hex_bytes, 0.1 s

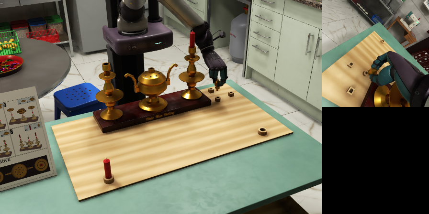R 222 714 1429, 0 100 0, 52 0 -85, 19, tips 15 29 124, 24 63 125, 6 63 125, -10 41 57, -22 41 51. Base. Camera 809, -1 50 86, 100 3 0

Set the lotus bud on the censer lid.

8237746EB7FF8077B5F508008008008008008008008008007F48097F5800800800800800800
